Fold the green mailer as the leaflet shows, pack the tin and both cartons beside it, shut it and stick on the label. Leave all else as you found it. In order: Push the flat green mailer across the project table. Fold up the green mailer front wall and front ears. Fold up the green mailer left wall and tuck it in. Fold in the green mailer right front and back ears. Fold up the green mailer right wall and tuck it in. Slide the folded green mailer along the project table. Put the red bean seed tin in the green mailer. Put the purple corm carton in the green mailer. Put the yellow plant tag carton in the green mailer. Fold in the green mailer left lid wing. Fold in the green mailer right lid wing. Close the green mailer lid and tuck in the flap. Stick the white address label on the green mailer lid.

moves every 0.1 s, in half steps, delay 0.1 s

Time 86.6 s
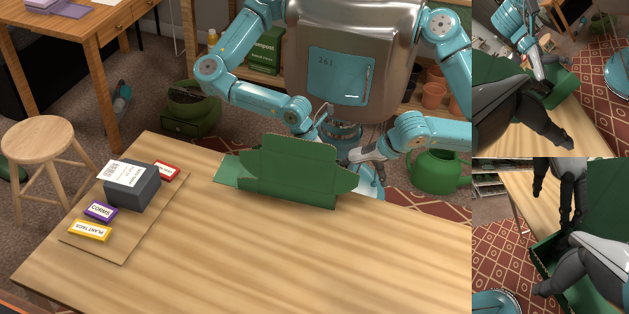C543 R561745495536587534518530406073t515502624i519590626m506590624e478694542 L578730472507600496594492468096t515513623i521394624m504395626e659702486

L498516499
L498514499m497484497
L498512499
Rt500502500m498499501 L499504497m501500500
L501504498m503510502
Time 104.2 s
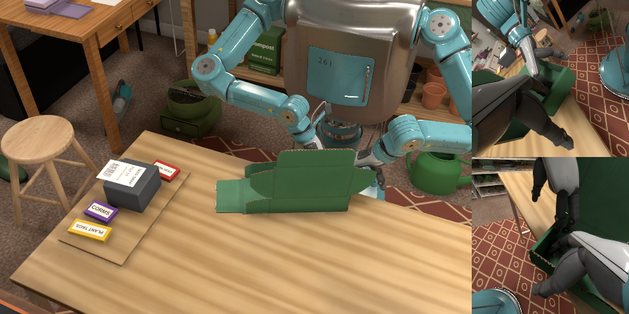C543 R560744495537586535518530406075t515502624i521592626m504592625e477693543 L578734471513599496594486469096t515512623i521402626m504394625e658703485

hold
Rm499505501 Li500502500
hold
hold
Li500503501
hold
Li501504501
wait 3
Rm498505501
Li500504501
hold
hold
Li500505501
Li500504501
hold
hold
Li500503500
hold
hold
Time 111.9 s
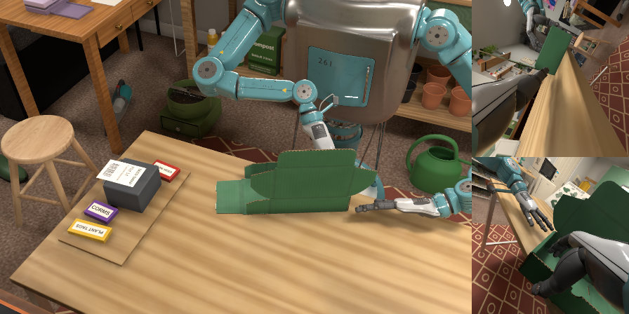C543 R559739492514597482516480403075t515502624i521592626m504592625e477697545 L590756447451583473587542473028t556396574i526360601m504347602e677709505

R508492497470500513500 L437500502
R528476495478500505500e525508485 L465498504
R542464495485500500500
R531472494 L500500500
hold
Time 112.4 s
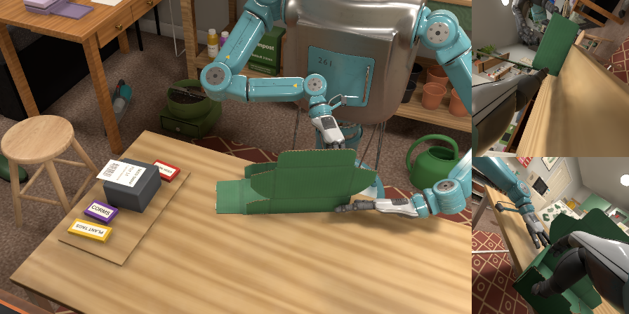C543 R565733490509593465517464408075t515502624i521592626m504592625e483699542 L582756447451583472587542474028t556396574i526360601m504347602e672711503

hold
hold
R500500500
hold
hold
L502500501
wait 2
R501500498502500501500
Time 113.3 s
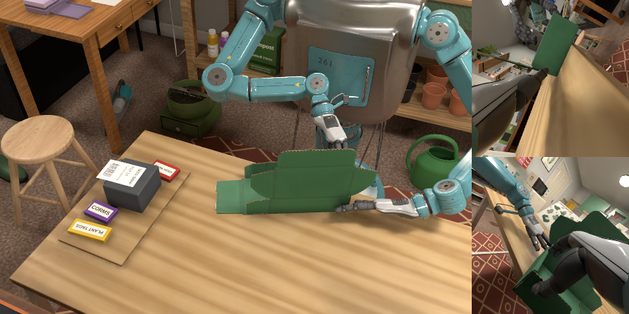C543 R565733490509593465517464408075t515502624i521592626m504592625e484699541 L582756448451583472587542474028t556396574i526360601m504347602e673711503

R501502494512500503500 L495500502500502500500
R501502489520502505500 L489500504500506500500
R501502489515502505500 L488500503500508500500
R502504492 L488500503500506500500
R500506496 L487500505500504500500
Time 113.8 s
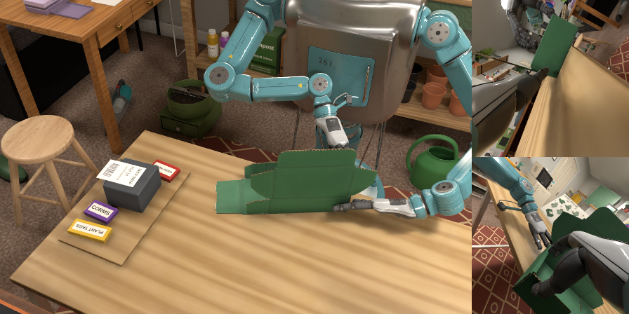C543 R565734488506597475517474405075t515502624i521592626m504592625e486697538 L580756448450583474586542470028t556396574i526360601m504347602e670712502

L490500508
R500502500 L491500509
R500504500 L494500508
L498500505i502496495
R501504498 Li503496494
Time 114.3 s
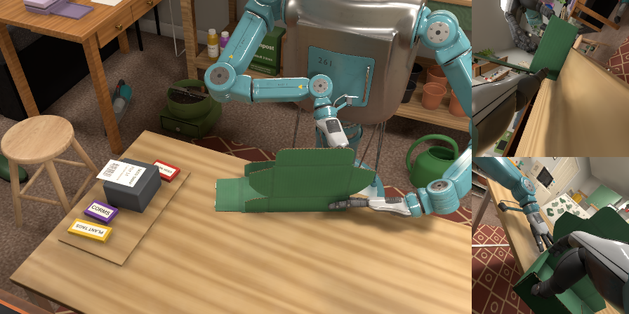C543 R565735488506597475517474405076t515501624i521592626m504592625e486697539 L578756450450583475585542469028t556396574i525360601m504347602e670712502

R501506498 Li503496494
R500508500 Li503496493
R500510500 Li503496493
R500512500 Li503496492
R498512499t499502501i500499500
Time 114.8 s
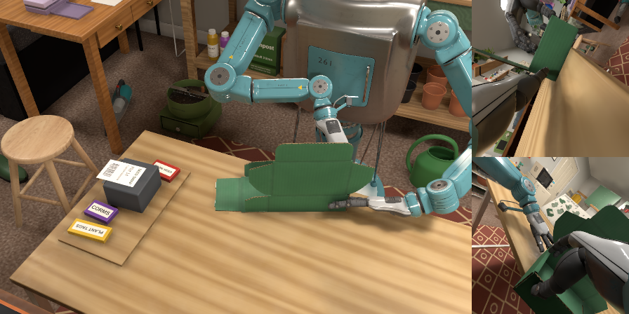C543 R566735488507596473517473405077t515501624i521593625m504592625e486698539 L578756450450583475586542470029t556396574i526358599m504347602e670712502

Rt499503501i500498500 Li503497493
Li503496493
L498498504i503494491
Ri501497500 Li503497497
R499512497 Li503499499
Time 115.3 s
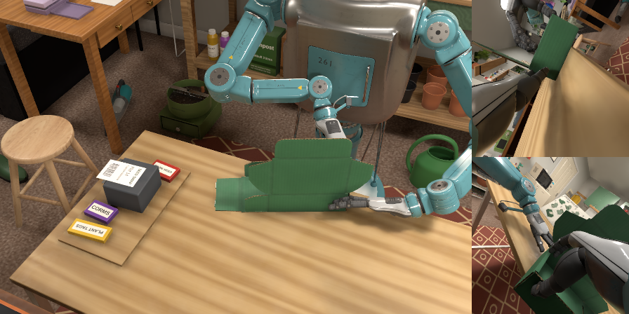C543 R566735488507596473517472405077t515501625i521593625m504592625e486698539 L578756450451583475586542470030t556396574i526355592m504347602e670712502

R499514497t500503500 Li503500501
R498518499
R498520499t500504500i501496501 Li503499500
R498522499 Li503500500
R499524497 Li504500501
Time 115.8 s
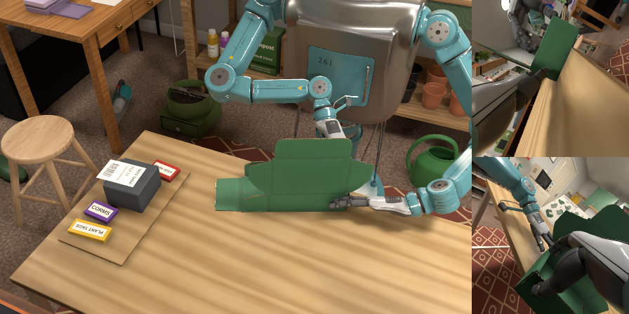C543 R566735488507596472517471406077t515501624i521594625m504592625e486699540 L578755450450583475585542470030t556396574i526356595m504347602e670712502

R499526497i501494502
Rt500504500
hold
Ri502493501 Li504501501
R497524497510500502500
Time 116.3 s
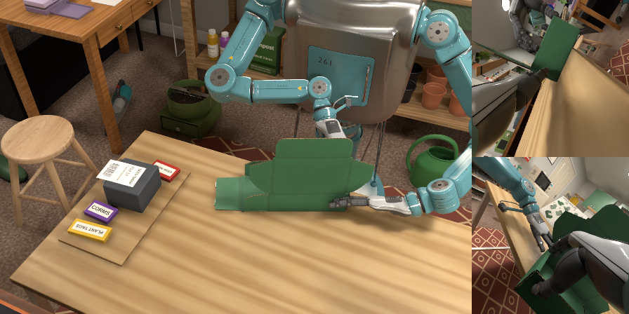C543 R566736488508595471517470406078t515501624i522595625m504592625e486700540 L578755450450583475585543470030t556396574i527355595m504347602e670712502

Ri500491501 Li504501502
R495512498i500489501e499490493
R496504498t500505500
R496496498i499488501
R498488499i498488501
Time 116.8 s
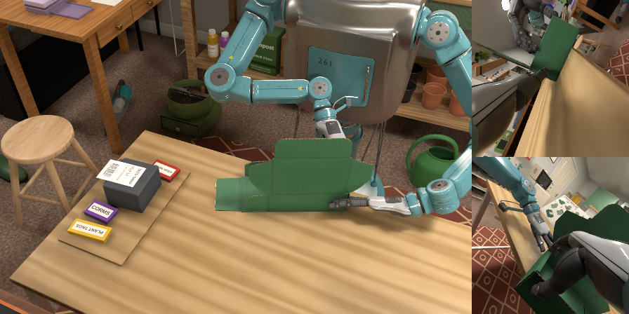C543 R566735488507596473517472406077t515501624i523593625m504592625e485698539 L578756450450583475585542470029t556396574i528356597m504347602e670712502

R496486498510508502500i498489500
R497488497512512503500t499505501 Li502500500
R499498497508510502500i499497500 Li502500499
R499504497i499500500
R498508499i499501500 Li501500499
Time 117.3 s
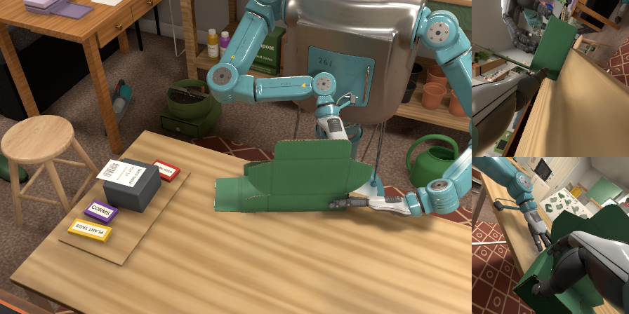C543 R565733488505597478512478403071t514502624i521585626m504592625e488697537 L578756450450583475585542470028t556396574i528358599m504347602e670712502

R498510499i499502500 Li501498497
Ri499503500 Li501498496
R498508499t500503500i499504500 Li501497495
R499508497i500505500 Li502497494
Rt501501500i500504500 Li502497494
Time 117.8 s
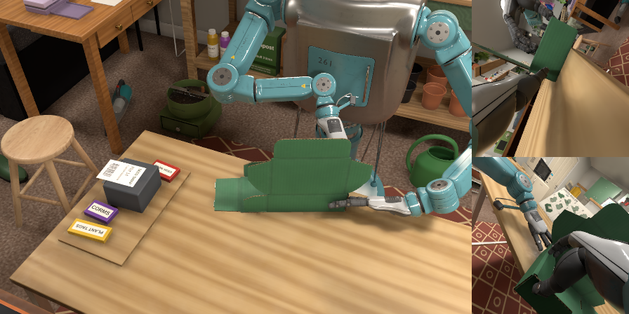C543 R565734488505597478512477403072t515504625i520589625m504592625e488697537 L578756450450583475585542470028t556396574i527359600m504347602e670712502

Li502496492
R499502497i500502500 Li502495491
R500496500t500501500i501502500 Li502495491
R498492499501500494500t500501500 Li503494490
R494496499501498478500 Li502497495
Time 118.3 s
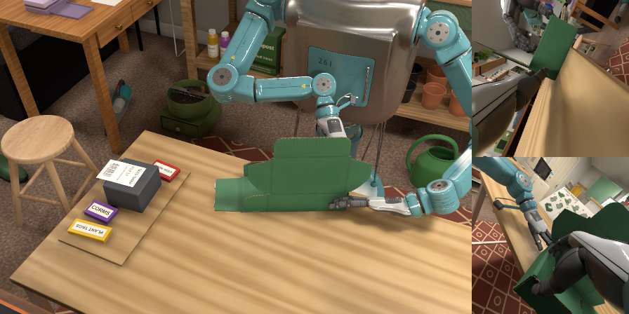C543 R565733488506597478511478403077t515501624i521592626m504592625e487697537 L578756450450583475586542470030t556396574i527355592m504347602e670712502

R487500500502496468500e452508542
R484502501499494464500e449510549 Li502499500
R487504500499494464500i500499500e454514554 Li502500500
R488504501499496464500t500504501e460516554 Li502500501
R487504500501496465500 Li502500501
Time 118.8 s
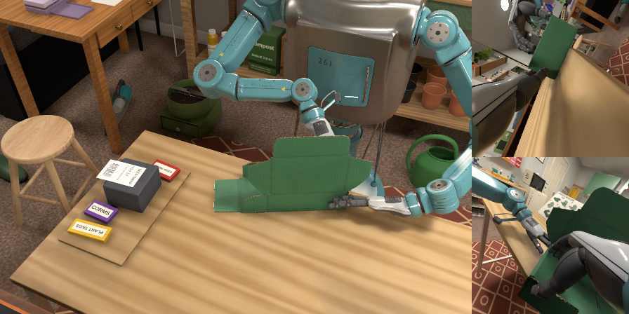C543 R563733488536591480508475403077t516501624i521592625m504592625e476700549 L578756450450583475585542470030t556396574i527354592m504347602e670712502

R484506501505496469500 Li501500501
R479512497514498480500t499504500 Li501500501
R477518494525498494500t499503500 Li501500501
R473522492532496502500 Li501501501
R473522492536496503500 Li501501502
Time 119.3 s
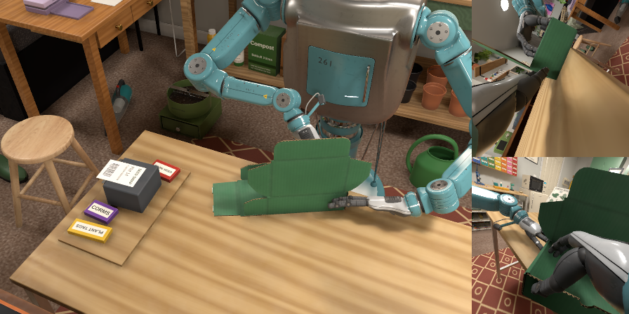C543 R557737488548588498508494401074t516503625i521592625m504592625e470696553 L578756450450583475585542469030t556396574i528355595m504347602e670712502

R479520493533494504500t499501500 Li501500500
R491518496530486503500e504454462 Li500500501
R499514497525484503500t499501500 Li500501501
R503510499521486503500t499500500
R504510500514488502500 Li500501501
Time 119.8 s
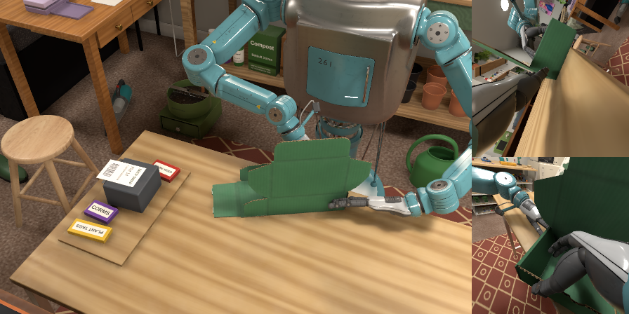C543 R556741488545586524518517403075t515503625i521592625m504592625e471686545 L578756450450583475585542469029t556396574i527356596m504347602e670712502

R506510501513488501500
R505510502508490502500
Rt499501500i500499500
hold
hold
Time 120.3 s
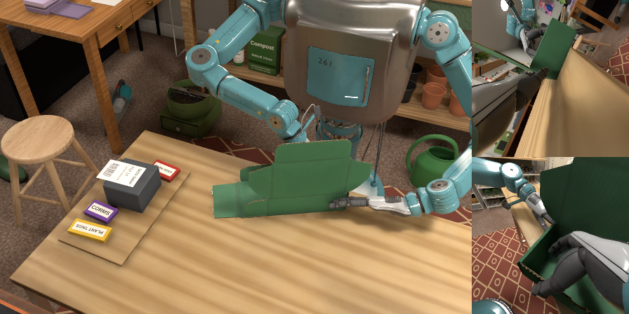C543 R556742489543585530523522405075t515502625i521592625m504592625e473685542 L578756450450583475585542469029t556396574i527357597m504347602e670712502

Ri500499500
R497502501502492501500
R493506506504478506500t499501499
R490508508505468509500
R490508508507466510500
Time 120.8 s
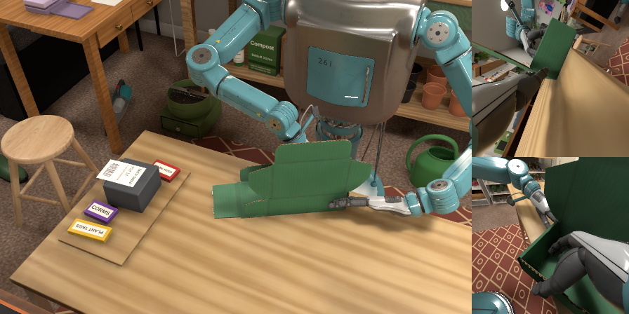C543 R555743490535586537535525409074t515502624i521591625m504592625e474684540 L578756450450583475585542469029t556396574i527357597m504347602e670712502

R489508510507466510500t499500500
R489508510507464510500i500501500
R492508507504472506500e516492485
R496512505503486503500
R498514504t500501501 L521502498502500501500
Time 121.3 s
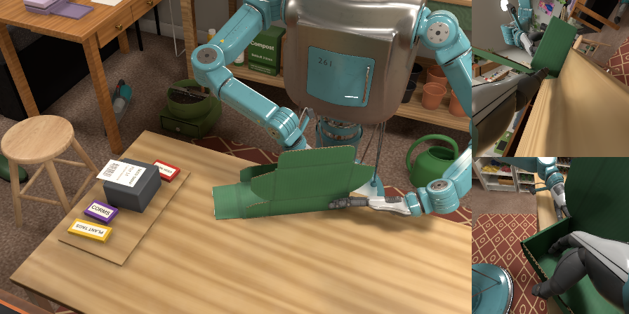C543 R552744492519586546554530421076t515501624i521591625m505592625e477682537 L578756450450583475585542469029t556396574i527357597m504347602e670712502

Rt499501501i501501500 L561504497503498499500
Rm499500501 L587510507507494499500
L588518534515490500500e565474541
Rt498504501m498500502 L564522562522488499500
L532522583529486500500
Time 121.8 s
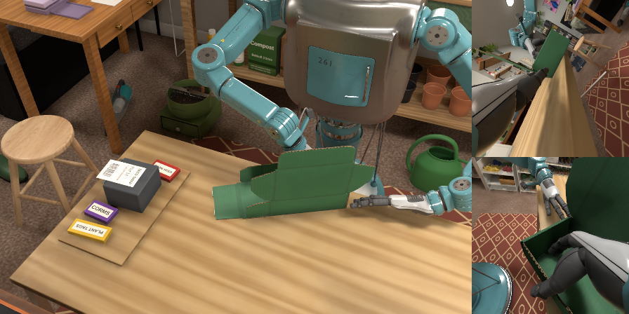C543 R552745492519587546554530421078t516499624i521591625m505592624e477682537 L596759457452585480587544479029t556396574i527357597m504347602e683707510

Rt498505501 L506520593530488501500
Rt498506500 L494520599530490503500
Rm498500501 L489514601528492502500
Rt498506500 L485510601522494501500e523484526
L480506577513498500500
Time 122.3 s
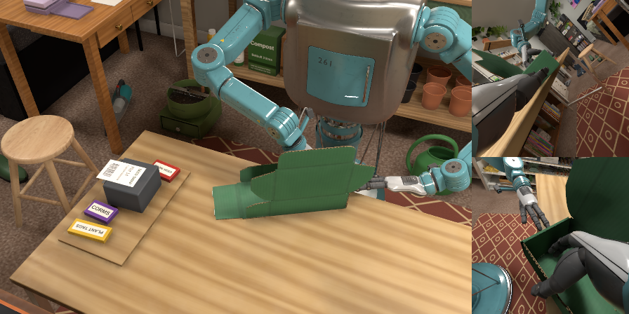C543 R552744492520587546554529421075t515501624i521592625m504592625e477682537 L595763484452588497588548499029t556396574i527357597m504347602e691704520

L476504538506500501500
R503512503 L477502507502500501500
R513508506m498500501 L483500499
R523506506 L488500497
R530506507 L487500499
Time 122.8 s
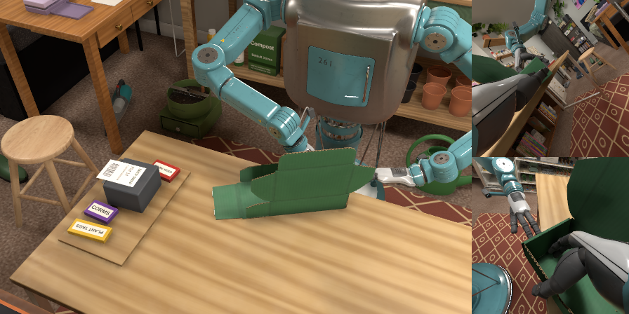C543 R554744492519587546554530421073t514502624i521592625m503589625e478682536 L591763489451587499587549501029t556396574i527357597m504348603e690705520

R531506505m500503501 L486500498m500499499
R531504505t500503500m500505501 L486500498
R532506506t501503500m501506501 L486502498m500498498
R534508507i504506499 L485504500m500496496
R532508508i506508499m501506500 L485504500
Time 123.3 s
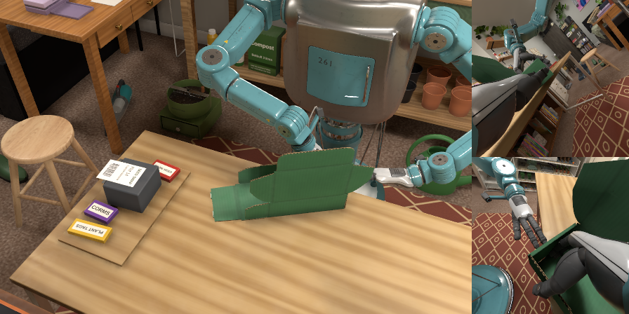C543 R558744492519587545551531420070t514502624i515584625m503589626e481682534 L589763488448586498586552501027t556396574i527357597m505351607e689707521

R528508511t501503501i507511499 Lm499495495
Ri509514499m501507500 Lm499495494
Ri510515499m501507500 Lm499494492
Ri511516499m501507500 Lm498493491
Ri512517499m501507500 Lm498492491
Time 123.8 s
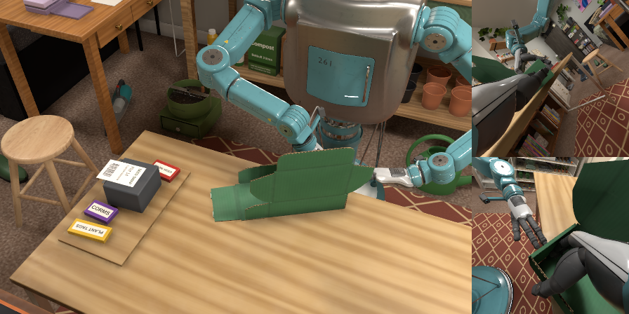C543 R558744492519587545550531419071t515502624i515584625m504590626e481682534 L589763488447585498585553502027t556396574i527357597m505352607e689707522

R526510510i513518499m501507500 Lm498489488
R526514510i514519498 Lm498489487
R524516509i515520498m500507500 L489504499
R522518510i516522497 L492502498
R517518510i516523496 L495502498
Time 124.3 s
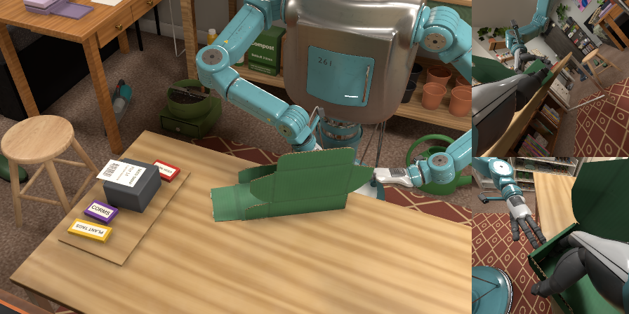C543 R557744492519587545550530419071t517502625i517585626m506592625e480682535 L589763489448585498585552502027t556396574i527357597m504351606e689707522

R513518510i517524496m498507500 L496502498m499490488
R509516509i517524495 L499502497m499490488
R505516509i518524494m497505500 L501500498
R505514509t497501500i518523494m495504501 L503500499m501491489
R506512507i517521494m494502502 L504498500m501491488
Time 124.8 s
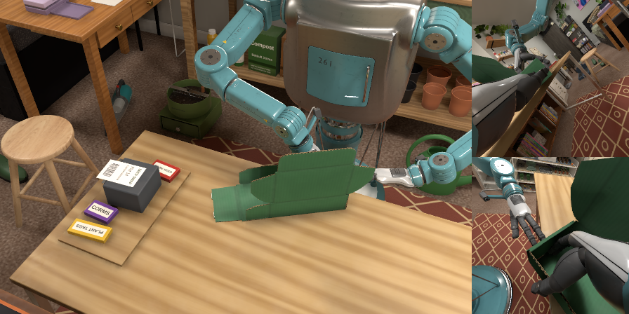C543 R556745492519587545552530420076t516504625i523593625m509597624e479682536 L590764489450587499587550502029t556396574i527357597m502347602e690706521

Rm492500502 L509498500m502491488
R507512508t498500499m492498502 L511498496
Rt499499499i513515495m491497502 L518498475495496496500m503493490
Ri510513496m492497502 L524496447490492498500m502496495
Rt501498500i507510497m493496502 L526492419484498497500m500499499e496494480
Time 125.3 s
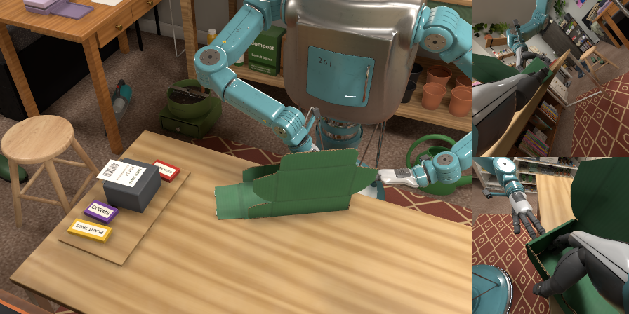C543 R556744492520587545554529421080t514503624i529600624m506595625e479683536 L594763484451587495587549502034t556396574i527357597m505338590e691704521

Ri505507498m493497502 L521488402476504495500m500504507e485500467
R504514506i503506498m493497502 L514484392469508495500m499508511e477508463
Ri502505499m494497502 L506482395467510496500e469514462
Ri502504499 L476476408469504497500
Ri501503499 L450472427470496497500
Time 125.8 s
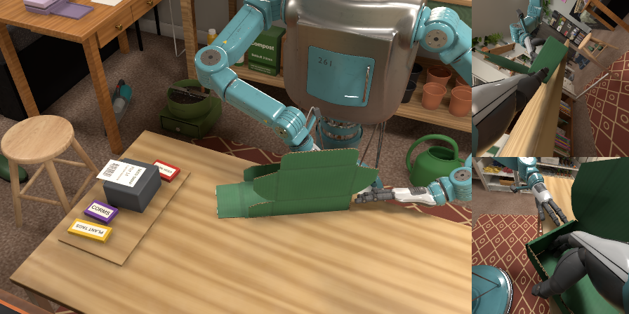C543 R557744492520587545554529421078t515502624i527598624m502591626e480683535 L596758457453585475588544485030t556396574i527357597m504346601e685706512

Ri501502499 L459480459481494498500m500501501
Ri500501500 L485492484
Ri499500500
Ri500499501m498500501 L500500500
Ri500498501m498501501
Ri499497501 L486502496500504500500
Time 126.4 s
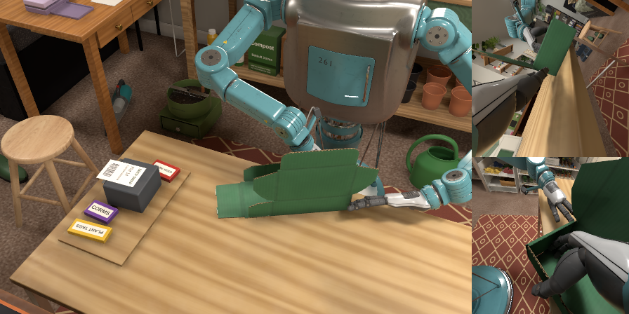C543 R557744492520587545554528421077t515502624i525597625m501590626e480683535 L591756451455583467589542484029t556396574i527357597m504347602e682707509

Ri499496501m499501501 L465502490500510500500
Ri498496500m499502500 L455500488500514500500
Ri498497500m500502501 L461500493500514500500
Ri498498500m500502501 L473500501500512500500
Ri498499500m500502501 L484500506
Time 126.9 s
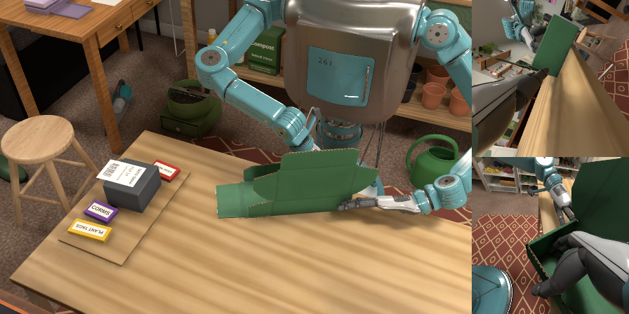C543 R557744492520587545554529421075t515502624i522591626m502591625e480683535 L582756450452583472587542475029t556396574i527357597m504347602e674711504

Rm501502501 L492500507
Ri499501500 L495502511
Rm501503502
hold
Rt500501501i501502500
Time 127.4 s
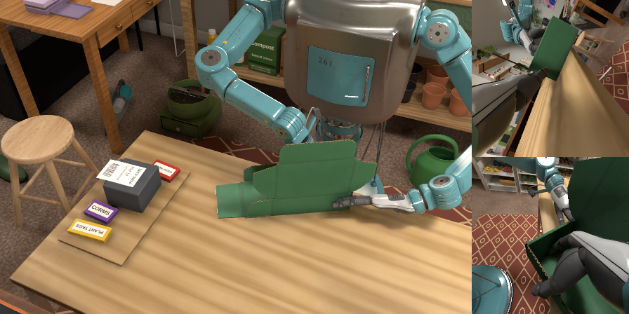C543 R557745492519587545554529421074t515501624i520591626m504591625e480683535 L580756452451583472587542474029t556396574i526357597m504347602e674711504

Ri501502499m500504501
hold
Ri501502499 L499500502
R502510505
R502506505 L497500501i502499499
R506504505i501501500m500504501 L496500500
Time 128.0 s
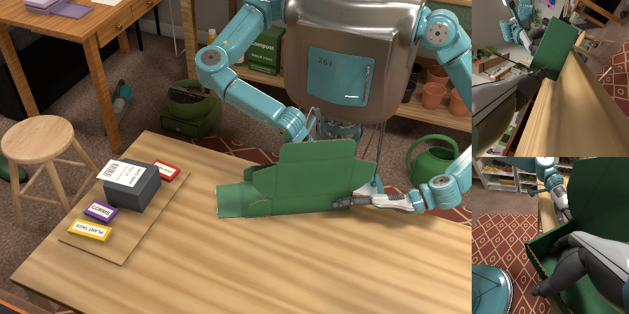C543 R556744492519587546554530421076t516501625i521592625m504592625e480682535 L580756452451583473587542474029t556396574i526357597m504347602e674711504

R513504506t499502499 L496500500
R518504504i501501501 L496500500i502499499
R516504503
R514504502 L497502501t499500500i502499498
R513504501i501500500
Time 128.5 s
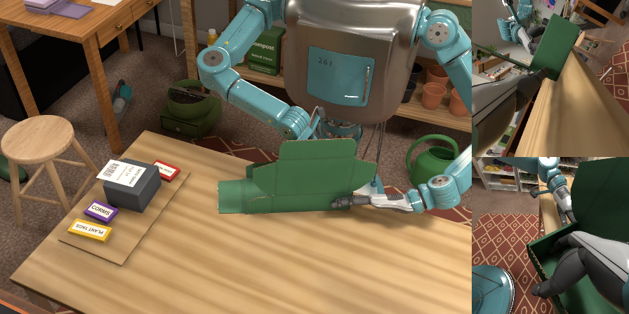C543 R559744493519586547554531422076t515501624i521593626m504592626e481683534 L580756452451583473587542474030t556396574i527356596m504347602e673711504

Li501499498
R506504501 Li501500499
Rt499503501i501500500m499504501 Lt498500501
Li501500500
Li501499499
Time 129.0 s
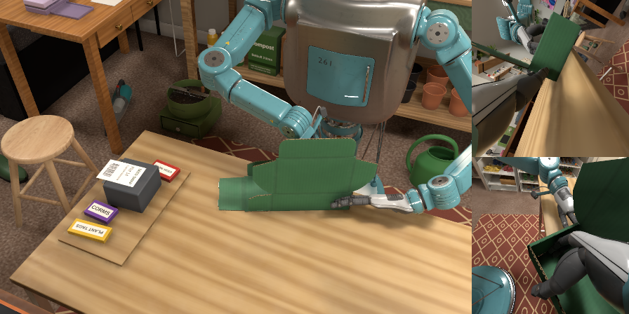C543 R560744493519586547554531421077t515500624i521592626m504592626e482683534 L580756452451583473587543474029t556397575i527357597m504347602e673712504

L497500503
R504500500t499505501m500504500 Lt498499500
R506498501 L496500505
R509498500t500505501m500504500
R510502498
R508508497t500506501 L496502505t499499500
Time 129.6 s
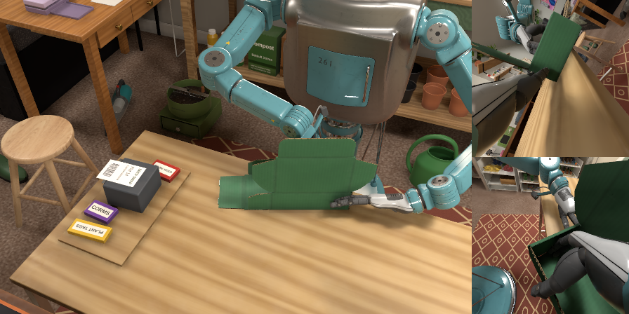C543 R561744493519586547553531421078t516500625i521591626m504594626e482682533 L579756452451583473587543474029t556396575i526357597m504347602e673712504

R505514498t499507500m500501499
R503518499e506504496
R503518499t498509500 Lt497499500i502498499
Rt497509501i502504499 Lt496498499
R502516501t496509501 Lt497498499
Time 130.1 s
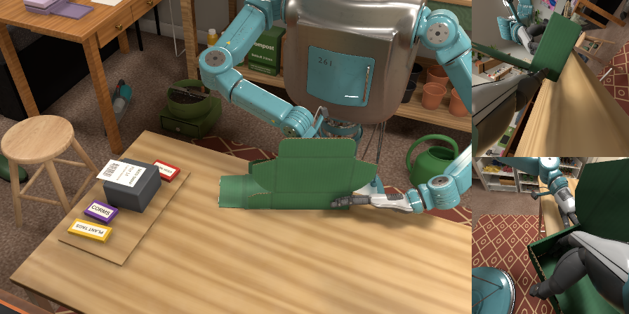C543 R561745493519587546553530421076t518499624i521589626m505592624e482682533 L579756452451583473586543474030t555396575i526356596m504347602e673712504

Rt495510501i502505499m499502501 Lt500499499
Ri502506499 Li502501501
Rt494511501m499502502 Lt498499499i502502502
Rt494512501i502507499 L497502501t501500499i502501501
L502502501t501499498i502500499
Rt494513501i502508499m498502502 L505500498i502499498
L511500496i502498497
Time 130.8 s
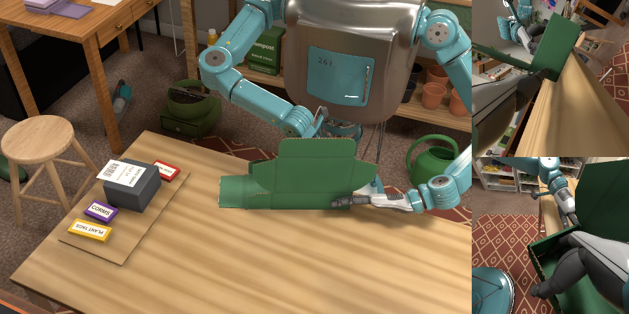C543 R561744493519587546553530421077t517500624i521590625m505592625e482682533 L580756452451583473586543474028t555396574i526358598m504347602e673712504

Rt494513501i502507499 L517500492t501500499
Ri502507499m498501501 L529502489
L559502487t500501501e529482509
Ri502505500m497500501 L584500490t499500501e543472517
Rt497508501i502504500m497499501 L589496508504498495500t499500501i499500501
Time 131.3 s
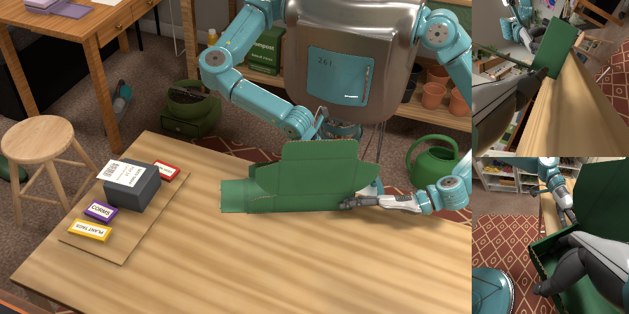C543 R562744493519587546554529421075t514504625i521593625m505594626e482682533 L589756450451583472587542474030t556396573i528356596m504347602e679708507

L581494530509494491500
L571490552513492486500i499501501
Rt498508500i502503499m497498500 L560482565517490481500i499501501
L541472565517490477500
L522460558518492475500
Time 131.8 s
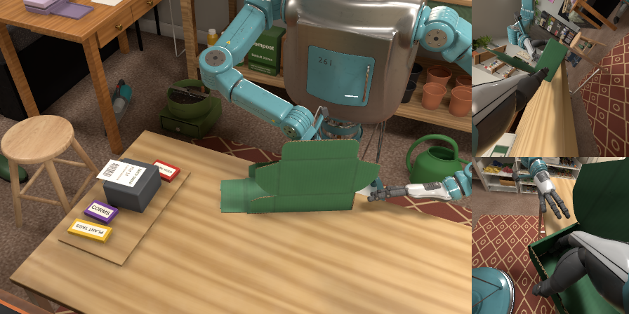C543 R562744493520587546554529421074t514503625i521593625m504592625e482682533 L610751464466592479594532485029t556396574i527356597m504347602e696688512

Rt499507501i502502500 L504448550517492473500
L491440544515494472500
Rt499506500 L483436538515494472500
Rt498507500 L474438532516494470500
L451442515513494471500
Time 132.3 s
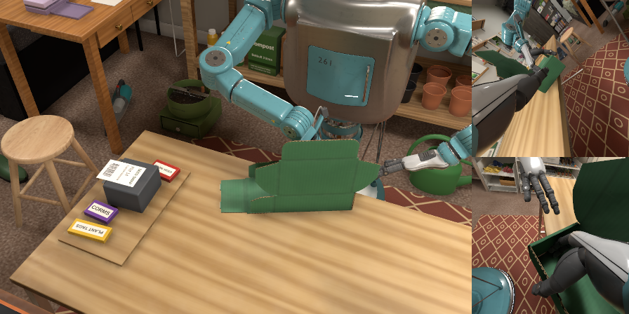C543 R562744493520587546554530421074t515503624i521593625m504592625e483682533 L608736476492599491599508493029t556396574i527356597m504347602e698673507

Ri502501500 L428446498512494473500
Rt498505500 L415446490512494473500
Rm498500501 L418450491510496474500
Rt498505501 L447466496506500483500
hold
